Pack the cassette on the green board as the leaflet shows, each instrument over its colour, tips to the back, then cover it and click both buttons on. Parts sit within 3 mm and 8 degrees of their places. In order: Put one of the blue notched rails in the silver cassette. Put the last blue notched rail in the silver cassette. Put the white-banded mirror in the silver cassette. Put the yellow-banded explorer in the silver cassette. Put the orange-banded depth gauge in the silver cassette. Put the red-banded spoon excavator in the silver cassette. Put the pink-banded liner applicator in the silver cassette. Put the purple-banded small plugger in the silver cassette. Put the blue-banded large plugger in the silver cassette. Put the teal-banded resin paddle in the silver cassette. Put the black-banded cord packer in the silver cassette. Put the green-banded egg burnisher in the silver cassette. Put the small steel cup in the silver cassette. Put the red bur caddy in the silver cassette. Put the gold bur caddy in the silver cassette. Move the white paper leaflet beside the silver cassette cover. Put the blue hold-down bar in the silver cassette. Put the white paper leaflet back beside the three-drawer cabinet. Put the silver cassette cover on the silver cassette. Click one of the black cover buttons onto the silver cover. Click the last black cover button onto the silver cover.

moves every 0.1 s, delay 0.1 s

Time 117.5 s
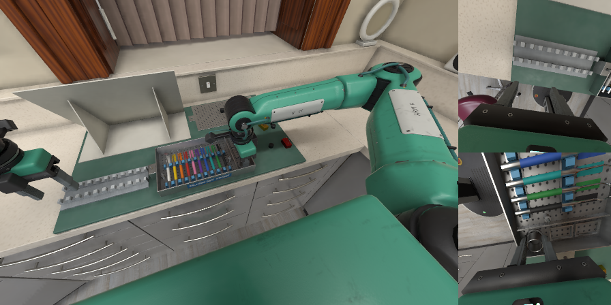C551 R515620336512599504470500595030e600555344 L393599295500600500595500531068e344534217

R501504499
R501502499
R501501499
hold
hold
R501501499501500500510
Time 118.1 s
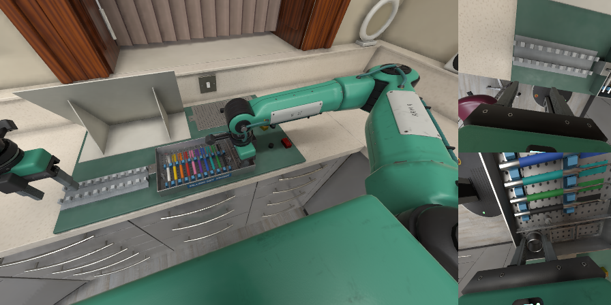C551 R515621336512599504470499595030e600556344 L393599295500600500595500531068e344534217

R501501499501500500507
R501500499
hold
R501495499
R501482499
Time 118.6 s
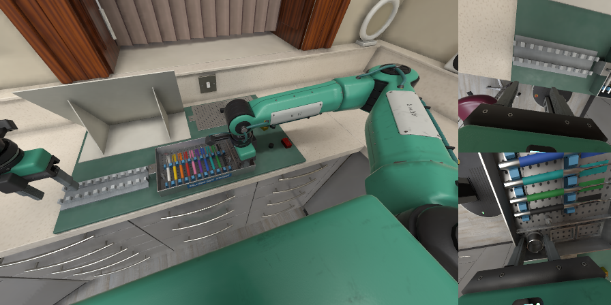C551 R515622335512599505470499595037e600556344 L393599295500600500595500531068e344534217

R503470501500497500500
R509463505499491501500
R519465510499482501497
R531475516499471502500
R539485521498463502500e548498472
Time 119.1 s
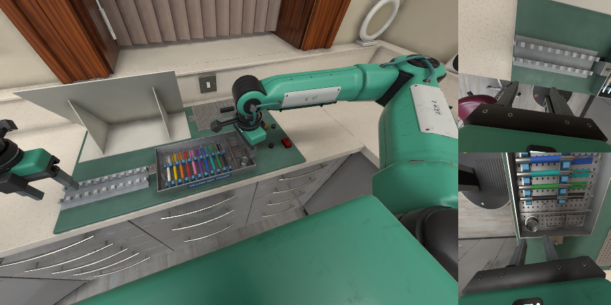C551 R521606339510599506452499588034e606550341 L393599295500600500595500531068e344534217

R543493523497459502500e548502468
R544496524497458502500e545505466
R543499524497458502500
R542501523498458501500
R541503523498458500500
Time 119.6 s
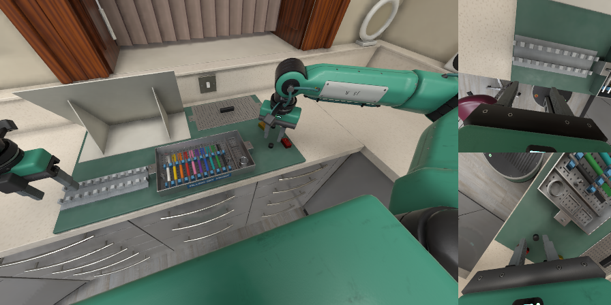C551 R543604351502600505406500533034e629551324 L393599295500600500595500531068e343534217

R540507522497460500500
R535513519497465499500
R527519514499473499500
R515523507500485499500
R505520502
